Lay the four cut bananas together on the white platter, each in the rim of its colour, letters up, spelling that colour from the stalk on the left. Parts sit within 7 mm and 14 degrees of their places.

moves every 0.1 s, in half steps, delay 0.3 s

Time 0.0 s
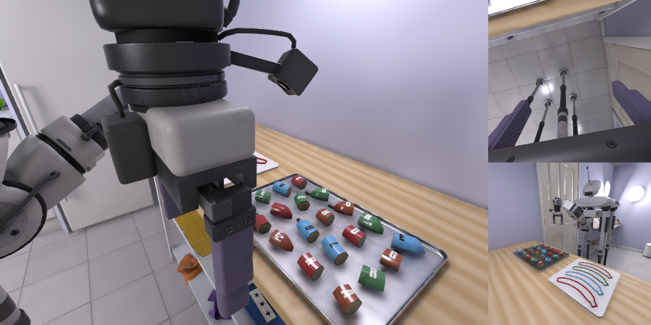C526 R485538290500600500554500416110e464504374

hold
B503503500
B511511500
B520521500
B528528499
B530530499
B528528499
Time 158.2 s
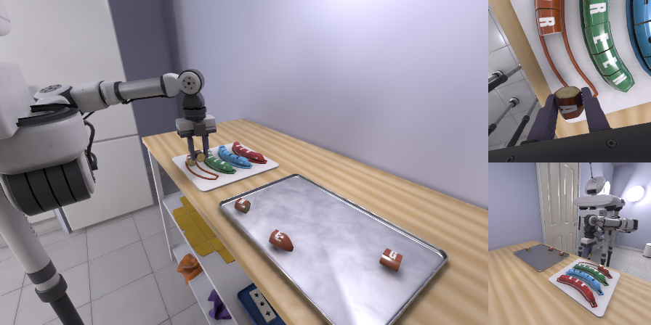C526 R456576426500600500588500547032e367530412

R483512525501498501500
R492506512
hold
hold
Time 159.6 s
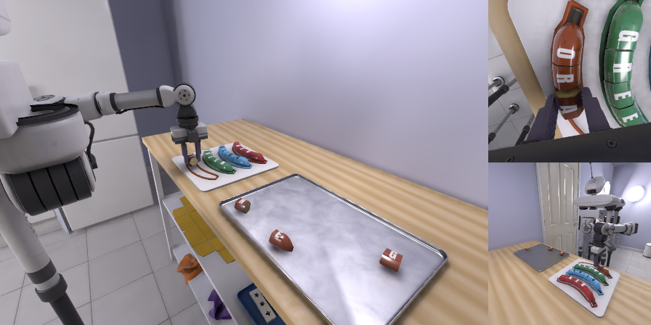C526 R449587436500600500588500548032e363536410

hold
R500500500
hold
hold
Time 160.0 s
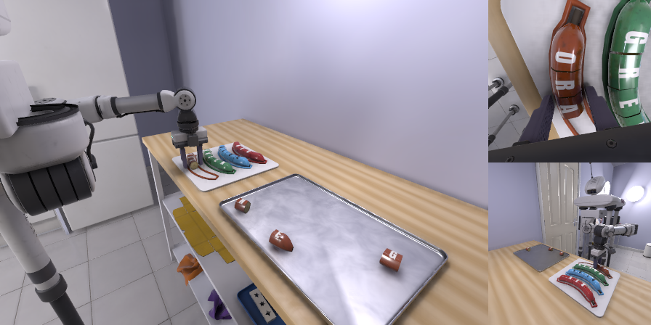C526 R449589436500600500587500549044e363537410

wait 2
R500486500
R500472500
R503456497500498500500
R507450493
R519454474500494500500
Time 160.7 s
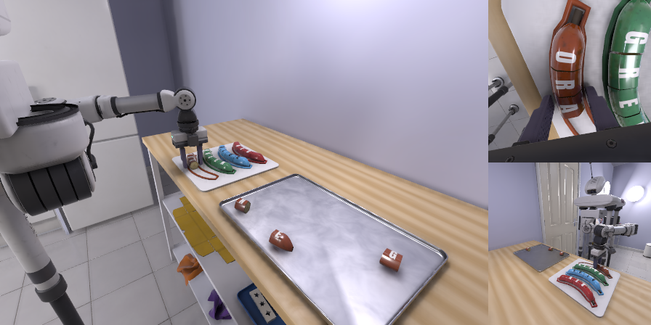C526 R449586436500600500587500549044e363535410

R533466455500490500500
R548478435500488500500
R556486424499484499500
R561494415499482499500
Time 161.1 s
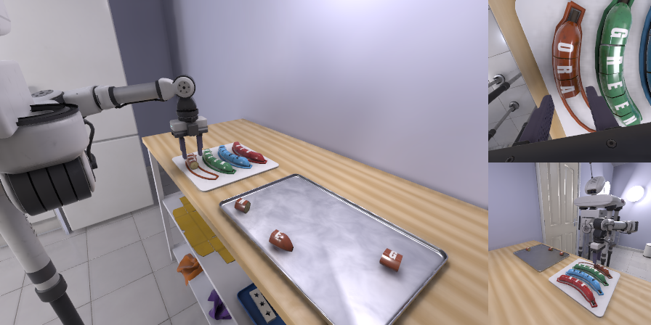C526 R452578433500600500586500552044e366530411

R561498412500482500500
R562500411500482500500
R564500412500482500500
R564500412499482499500
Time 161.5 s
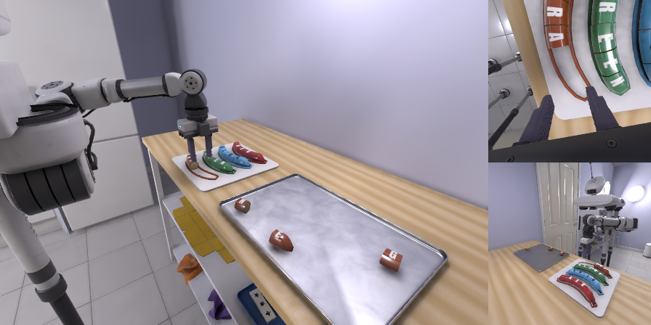C526 R464575416500600500579500561044e376525415

R564502412499482499500
R561506415499484499500
R557510422500484500500
R549516431500486500500
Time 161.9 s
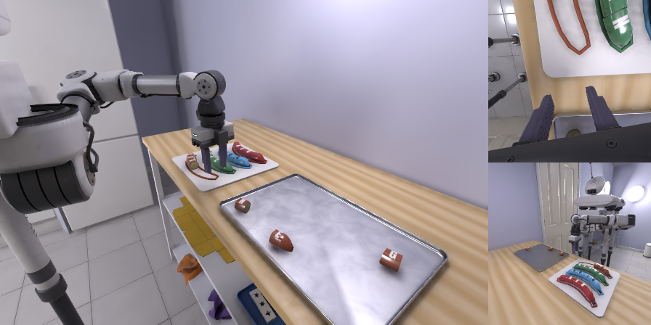C526 R478575397500600500570500571044e392519420

R541520443500488497500
R529518459500492497500
R519512474499494499500
R509506487
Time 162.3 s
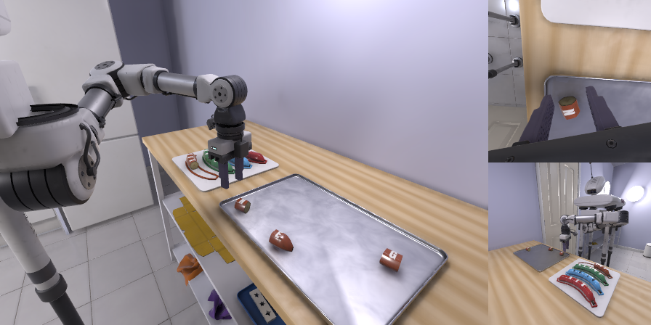C526 R489578381499600500562500579044e410515422

hold
R500500500
hold
hold
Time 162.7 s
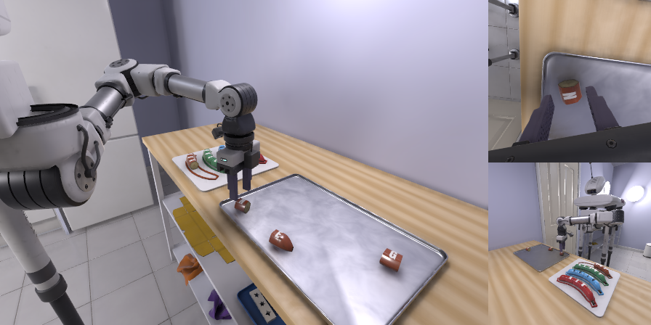C526 R493580376500600500559500581044e415515422

R501502499
R504506498
R506512497
R506518497
R503526497
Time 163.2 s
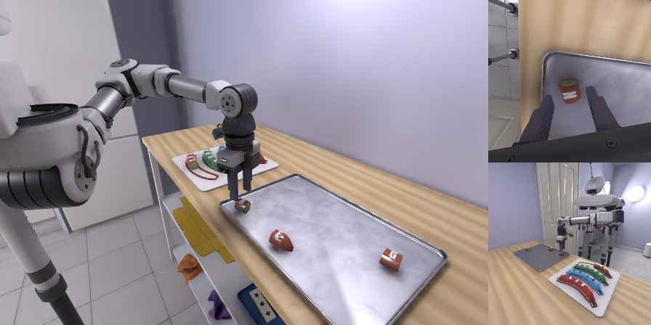C526 R493581375500600500559500581044e415515422

R501532499
R500532500
R500528500500500500488
R500518500
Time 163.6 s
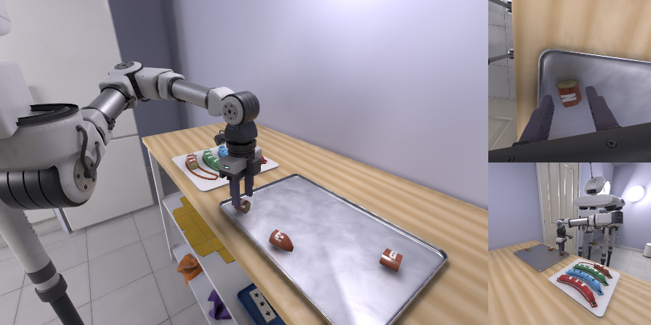C526 R494586375500600500559500581044e417517423

R500508500
hold
hold
hold
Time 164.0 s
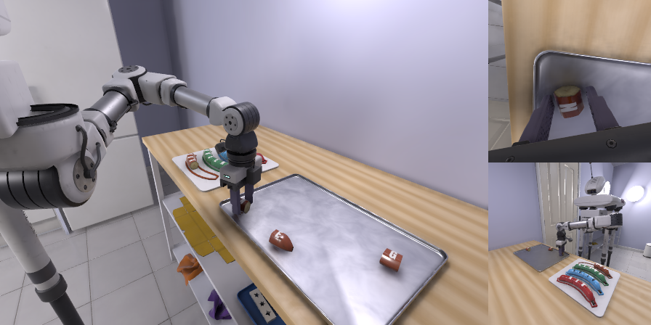C526 R494590375500600500559500581033e418519423

R500488500
R500472500
R497456503
R495448509501502501500
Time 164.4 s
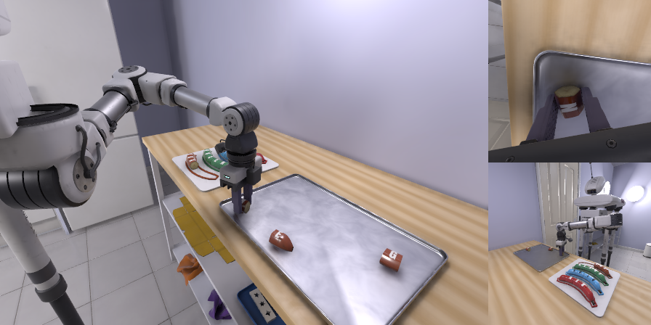C526 R494589375500600500559500581033e417518423

R484454523501504501500
R471464541500506500500
R456472560500508500500
R447478570500508500500
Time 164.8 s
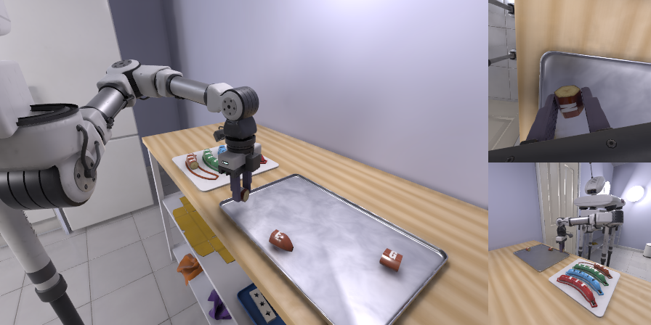C526 R492580377500600500560500580033e413514422

R443488575500510500500
R443496578500510500500
R443500581501510501500
R443500581501510501500
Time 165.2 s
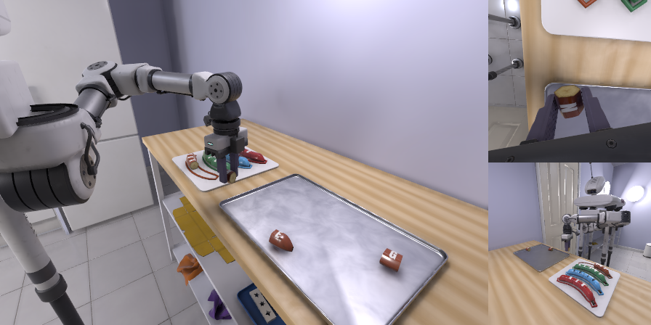C526 R482575391501600500565500576033e395517420

R441500579499512501500
R441500579500512500500
R443504578501510501500
R448508572501510501500
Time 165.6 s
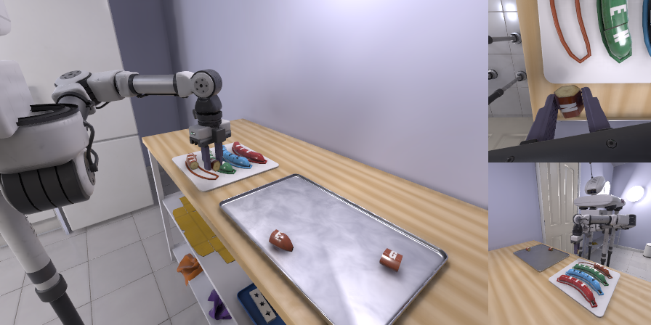C526 R469575409500600500571500570033e379522416

R455514562500508500500
R461518551500506500500
R472518537501504501500
R483514522501504501500
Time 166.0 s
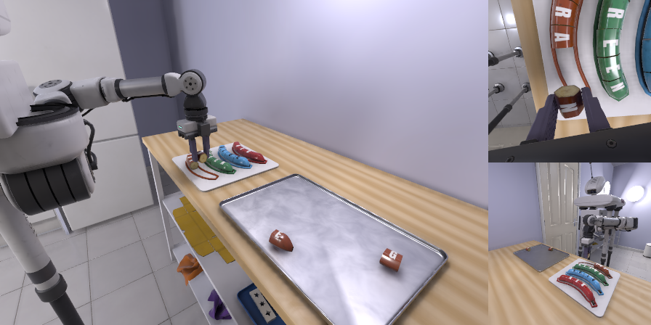C526 R458576424500600500576500565033e368527412

R492506512
R499502504500500500500
hold
hold
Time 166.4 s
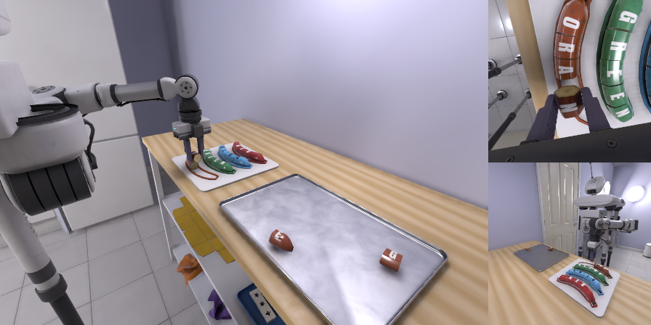C526 R454579430500600500578500563033e365530410

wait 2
R500512500
R500526500
R499536501500502500500
R497536503
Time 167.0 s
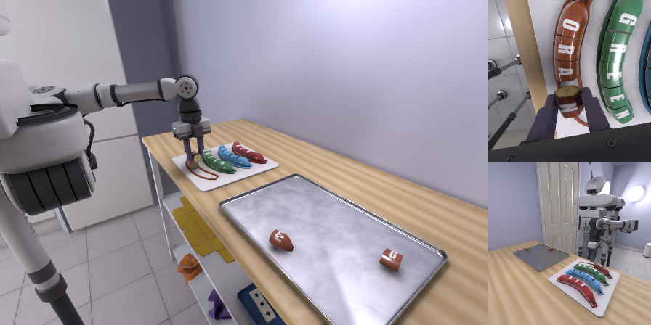C526 R454580430500600500577500563033e365530411

R497528503500502500500
R499518501500502500511
R499512501500500500500
R500506500500498500500
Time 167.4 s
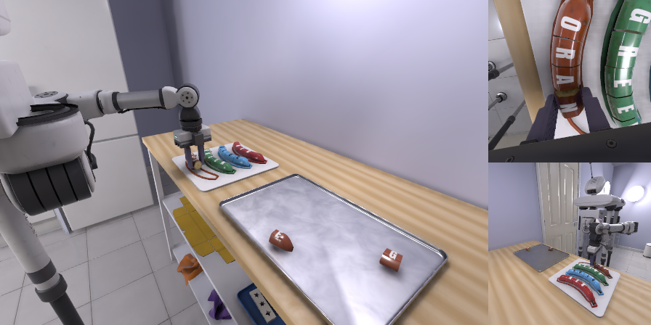C526 R453587430500600500578500562033e365534411

hold
R500500500500498500500
hold
hold
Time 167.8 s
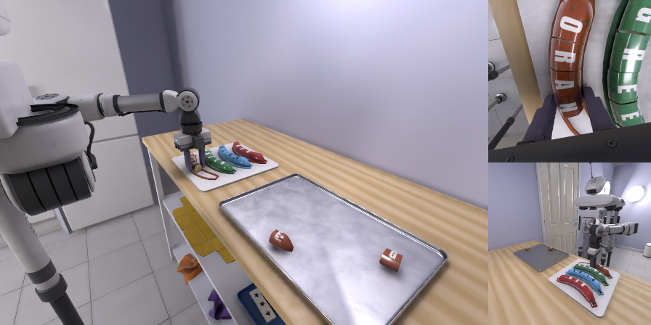C526 R453589430500600500578500563044e365534411

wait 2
R500486500
R500470500
R503456497
R508450491
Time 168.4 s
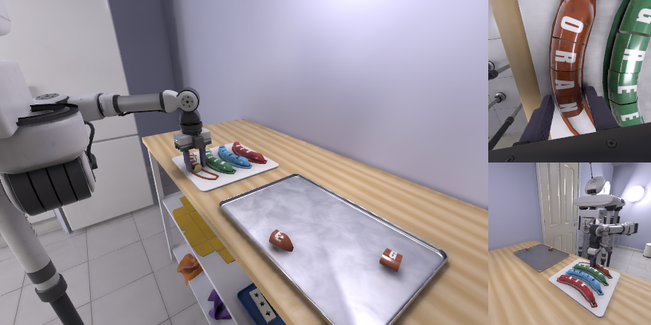C526 R453589430500600500578500563044e365534411

R526454478
R543466461
R561478445500498500500
R573486434
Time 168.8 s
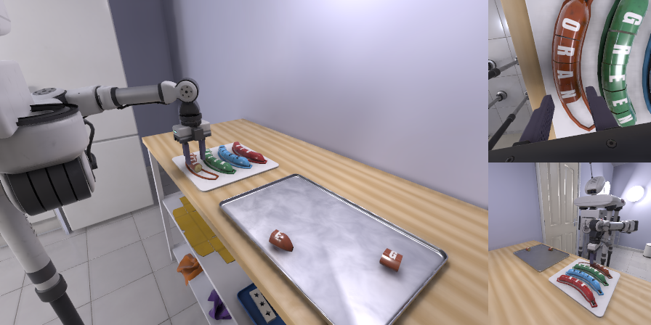C526 R455579429500600500577500563044e367529411

R582494428500498500500
R583500427
R583502424500498500500
R583500424
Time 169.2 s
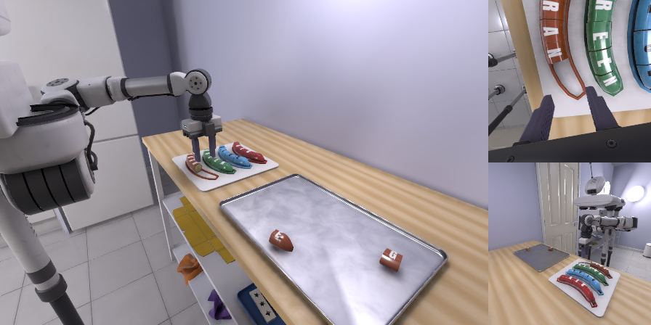C526 R468575417500600500577500564044e380524417

R583500424499498499500
R584500425
R584500425500498500500
R583500427501498499500
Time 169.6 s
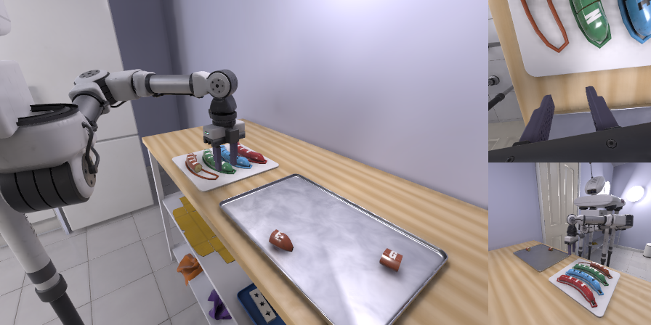C526 R486575400499600500576500565044e401519422

R581500425500498497500
R581500425499498499500
R584500425500498500500
R584500425
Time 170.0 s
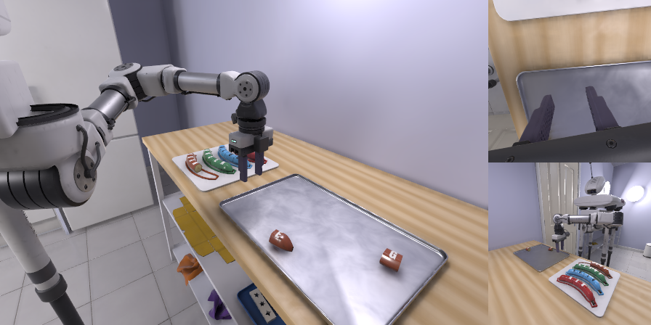C526 R504575384500600500575500566044e425516422

R584500425500498497500
R581500425
R583500424500498500500
R584500425500498500500
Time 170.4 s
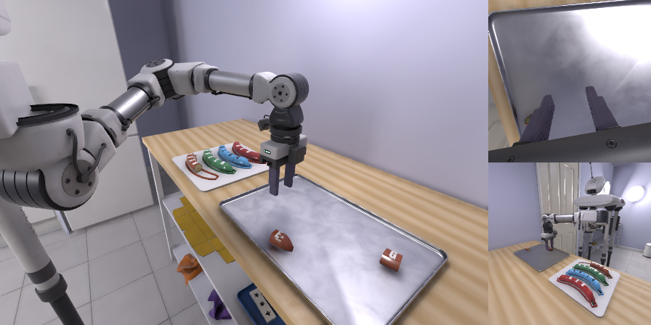C526 R522575368499600500574500567044e448515415

R584500425
R583500427500498497500
R579504428
R575512433500498500500
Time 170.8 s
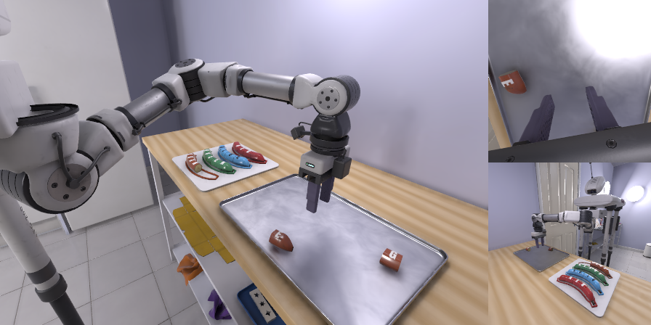C526 R540575352499600500573500568044e469515403

R565518443500498500500
R554522452
R538518467
R524516479
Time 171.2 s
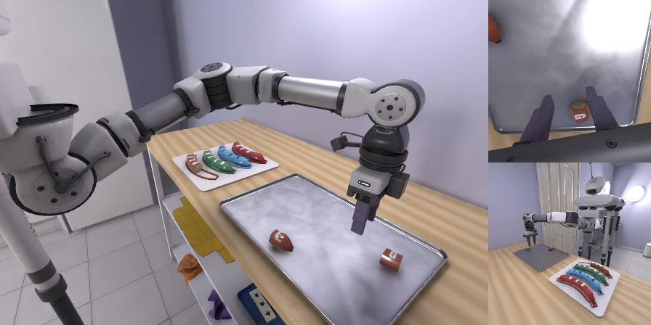C526 R556577336499600500572501569044e485518388

R514508491
hold
hold
hold
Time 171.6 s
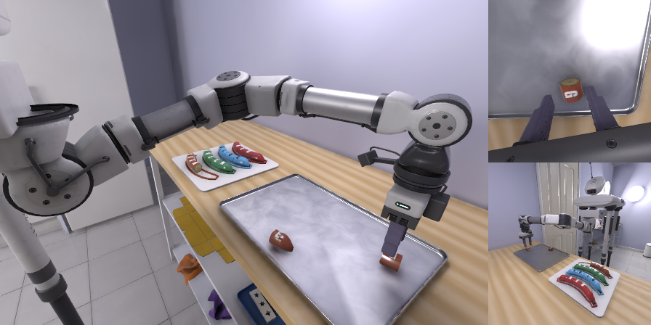C526 R563580330499600500572500570044e490521382

R500520500
R499538501500498500500
R499546501
R500542500500500500488
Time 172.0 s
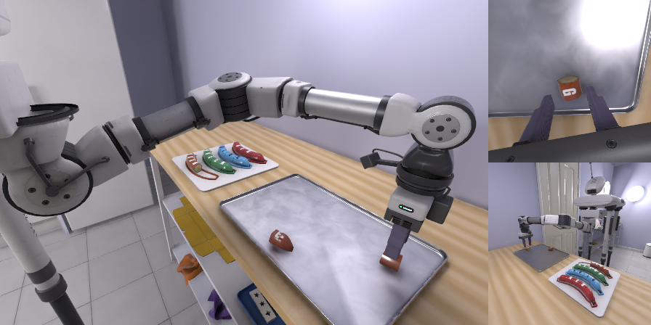C526 R564582330500600500572500570044e490522382

R500526500
R500512500
hold
hold
